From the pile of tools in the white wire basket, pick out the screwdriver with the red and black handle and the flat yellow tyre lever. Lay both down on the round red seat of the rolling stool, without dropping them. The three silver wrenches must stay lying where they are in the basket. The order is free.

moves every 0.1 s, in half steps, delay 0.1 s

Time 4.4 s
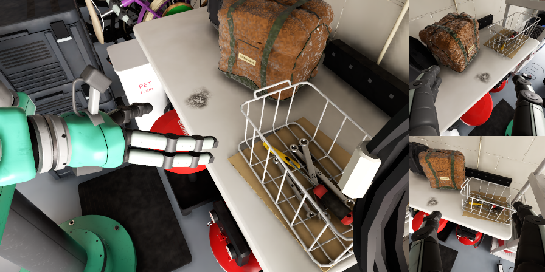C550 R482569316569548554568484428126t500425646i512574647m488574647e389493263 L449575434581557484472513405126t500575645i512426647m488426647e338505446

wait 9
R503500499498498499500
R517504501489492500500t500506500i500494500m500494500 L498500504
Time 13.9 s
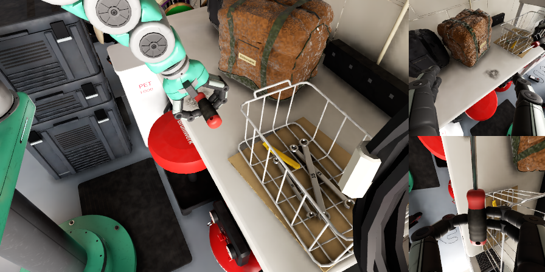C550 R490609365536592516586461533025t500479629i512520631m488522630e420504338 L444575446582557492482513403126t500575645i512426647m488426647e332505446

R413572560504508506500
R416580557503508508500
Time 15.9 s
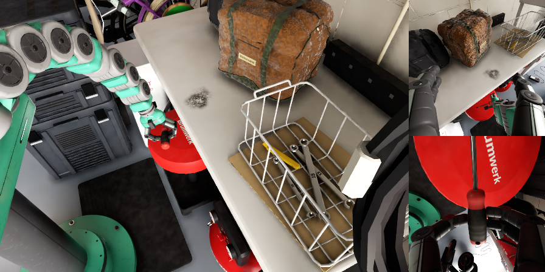C550 R449703423529596495595472512025t500479629i512520630m488522630e414584394 L444575446582557492482513403126t500575645i512426647m488426647e332505446

R524570519
R515558511499500497500
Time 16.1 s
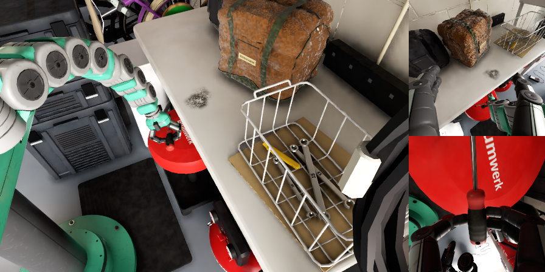C550 R452711426529595492595472511025t500479629i512520630m488522630e418593396 L444575446582557492482513403126t500575645i512426647m488426647e332505446

R511538505
R504520500
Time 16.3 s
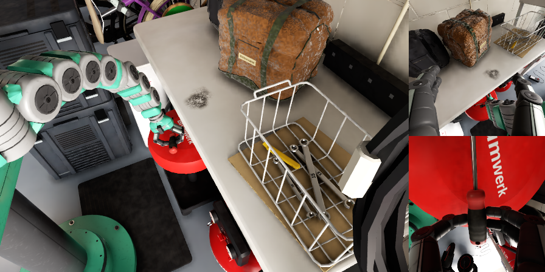C550 R453717428530595492595471511025t500479629i512520630m488522630e420601397 L444575446582557492482513403126t500575645i512426647m488426647e332505446

hold
hold
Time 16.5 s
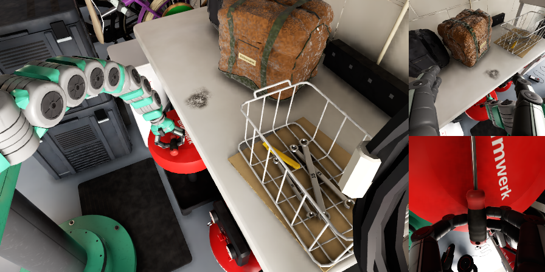C550 R454720428530595491595471511025t500479629i512520630m488522630e421604396 L444575446582557492482513403126t500575645i512426647m488426647e332505446

hold
hold
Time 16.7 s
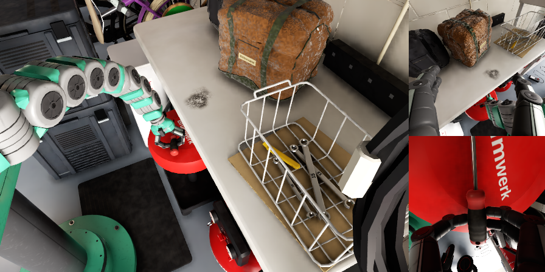C550 R454720428530595492595471511025t500479629i512520630m488522630e421604396 L444575446582557492482513403126t500575645i512426647m488426647e332505446

hold
R500504500
R500510500
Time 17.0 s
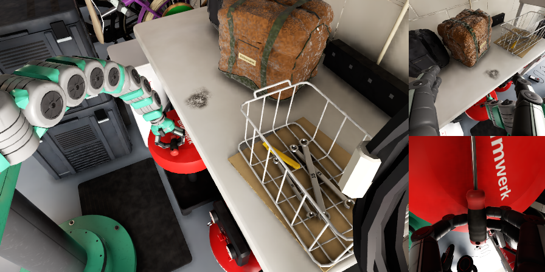C550 R454720428530595492595471511025t500479629i512520630m488522630e421604396 L444575446582557492482513403126t500575645i512426647m488426647e332505446

R500512500
R500512500
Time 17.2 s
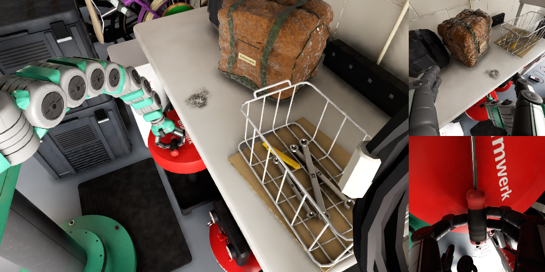C550 R454721428530595492595471511025t500479629i512520630m488522630e421605396 L444575446582557492482513403126t500575645i512426647m488426647e332505446

R498512499
R498512499
